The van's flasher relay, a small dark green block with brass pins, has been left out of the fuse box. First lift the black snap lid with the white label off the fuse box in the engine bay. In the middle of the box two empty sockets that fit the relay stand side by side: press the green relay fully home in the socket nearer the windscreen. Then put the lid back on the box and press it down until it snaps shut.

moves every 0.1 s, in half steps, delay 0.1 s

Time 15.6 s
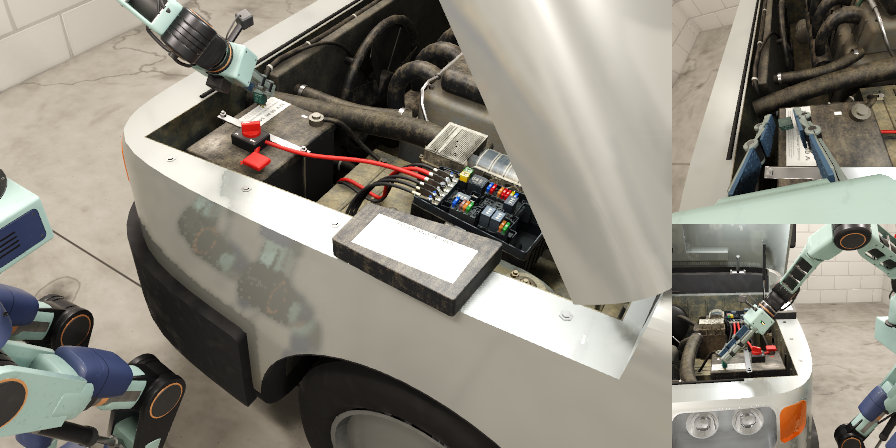C543 R462670538530571564590500457029e370571508

hold
hold
hold
hold
hold
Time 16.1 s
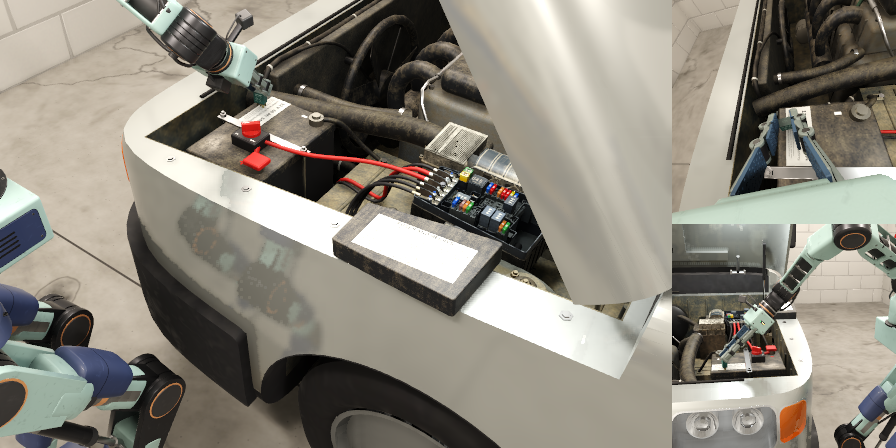C543 R462670538530571564590500457022e370571508

hold
Re508490494
Re524464479
Re538446467
Re544444460
Re545448457
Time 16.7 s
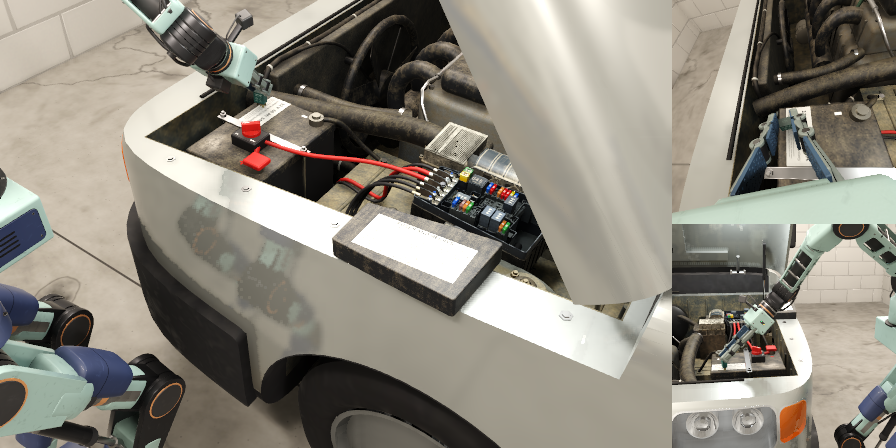C543 R462670538530570564590500457022e374565505

R500498500e544452455
Re544458455
R500496500e541462457
R500480500e522464460
R503460497
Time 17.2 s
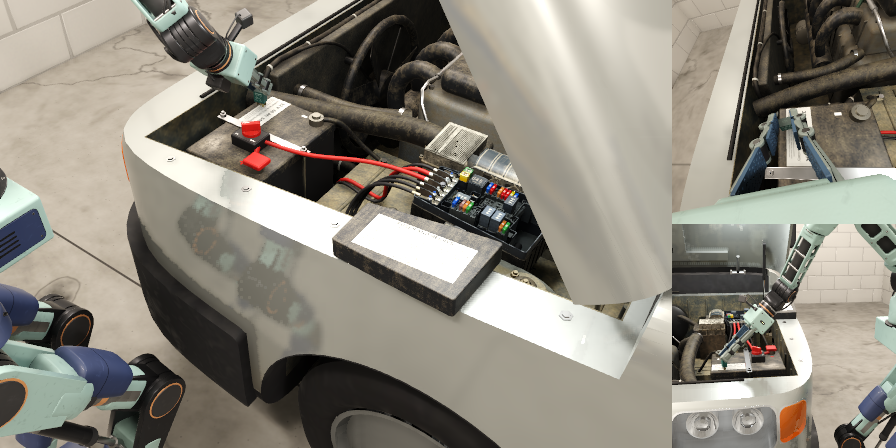C543 R462670539531570564590500457022e385552493

R514440488500510500500
R531426476500522500500
R544424464500530500500
R555434455500536500500
R563452450500538500500
